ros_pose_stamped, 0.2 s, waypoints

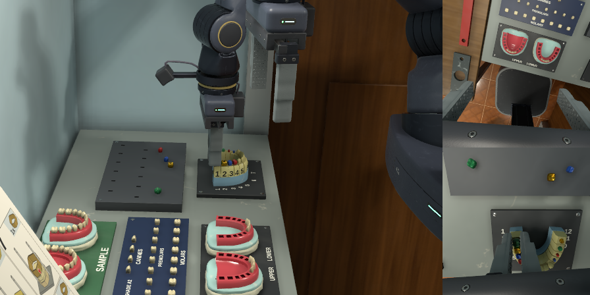R 460 -194 60, 0 0 -100, -9 -100 0, 10. L 451 96 275, 0 0 -100, 0 -100 0, 110. Base. Camera 686 934 580, -19 -90 -40, -98 19 4
right_pose: {position: {x: 0.4605, y: -0.1938, z: 0.0599}, orientation: {x: 0.999, y: -0.043, z: 0.000, w: 0.000}}
right_gripper: {position: 0.0100}
left_pose: {position: {x: 0.4514, y: 0.0957, z: 0.2748}, orientation: {x: -1.000, y: 0.000, z: 0.001, w: 0.000}}
left_gripper: {position: 0.1100}
base: {forward: 0.0000, left: 0.0000, turn_left: 0.000}

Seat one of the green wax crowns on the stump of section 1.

right_pose: {position: {x: 0.4605, y: -0.1938, z: 0.0570}, orientation: {x: 0.999, y: -0.035, z: 0.000, w: 0.000}}
right_gripper: {position: 0.0076}
left_pose: {position: {x: 0.4510, y: 0.0958, z: 0.2747}, orientation: {x: -1.000, y: 0.000, z: 0.000, w: 0.000}}
base: {forward: -0.0006, left: 0.0000, turn_left: 0.000}
